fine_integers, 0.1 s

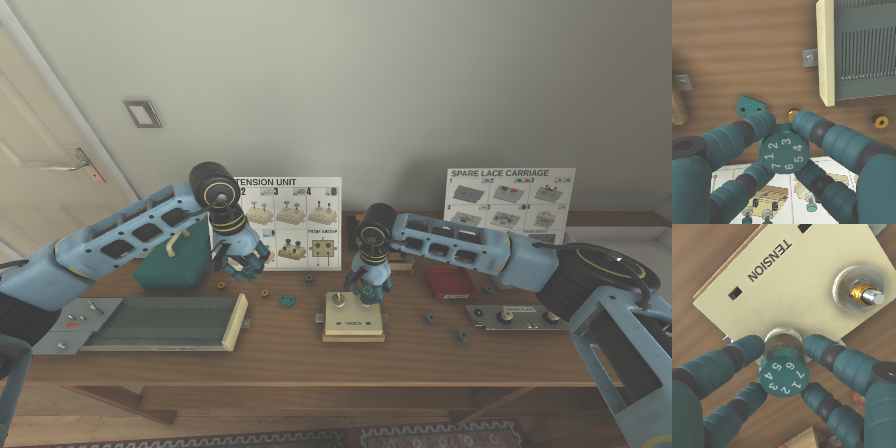R 466 -80 97, 0 0 -100, 66 76 0, 23, tips 18 -20 131, 19 20 131, -19 20 131, -19 -20 131. L 464 201 183, 0 -1 -100, 12 99 -1, 9, tips 19 13 131, 19 -13 130, -19 -13 131, -19 15 131. Base. Head 0 40. Camera 139 1 597, 76 0 -65, 0 -100 0
46580,-7978,9732,10977,29411,-11,2350,1845,-1970,13095,1857,2000,13105,-1857,1994,13085,-1857,-1974,13109,46377,20109,18336,-1915,-31338,88,946,1855,1263,13105,1857,-1303,13050,-1857,-1346,13077,-1857,1493,13056,0,0,0,-1,6991

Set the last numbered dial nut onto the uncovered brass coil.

46577,-8027,9698,11363,29273,-24,1414,1845,-1470,13095,1857,1589,13102,-1857,1668,13086,-1857,-1562,13106,46377,20098,18343,-1916,-31340,96,0,1876,1034,12973,1857,-982,12940,-1857,-892,12922,-1857,1034,12903,-4,-24,1,-10,6987
